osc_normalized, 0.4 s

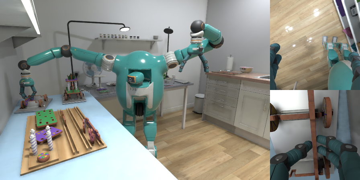R 167 -808 73, -1 -3 -100, 30 -95 3, 6, tips 0 -13 146, 12 10 147, -12 10 147. L 316 314 299, 0 0 -100, 0 -100 0, 126, tips 0 75 145, 12 -74 147, -12 -74 147. Base. Camera 1250 3 414, -97 -3 -25, -3 100 0

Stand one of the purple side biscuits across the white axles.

[0.000, 0.000, 0.000, 0.000, 0.000, 0.000, 0.68, 0.000, -0.039, 0.001, 0.000, 0.046, 0.001, 0.000, 0.044, 0.001, 0.000, 0.000, 0.000, 0.000, 0.000, 0.000, -1.00, 0.000, 0.000, 0.000, 0.000, 0.000, 0.000, 0.000, 0.000, 0.000, 0.000, 0.000, 0.000]
